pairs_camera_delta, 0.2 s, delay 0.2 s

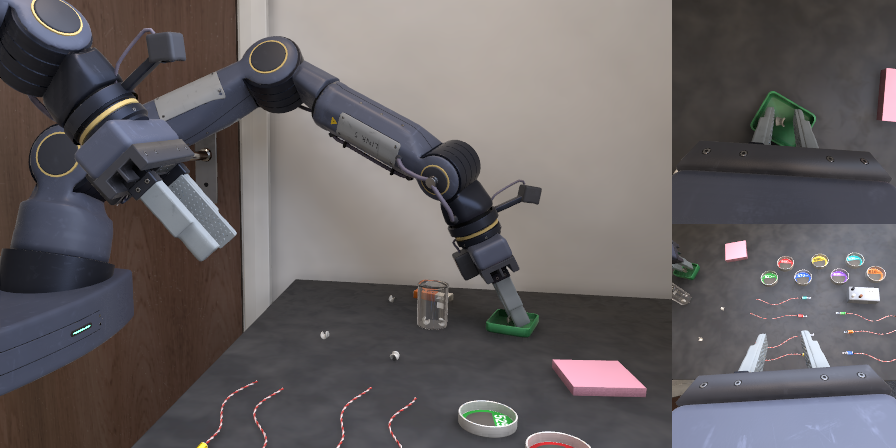R -111 12 561, 66 75 5, -12 17 -98, 45. L 252 125 877, 45 88 13, -3 16 -99, 26. Camera 291, 1 -99 -17

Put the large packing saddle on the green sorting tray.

R: position x=+0 y=+0 z=+0 | L: position x=-2 y=-14 z=-2
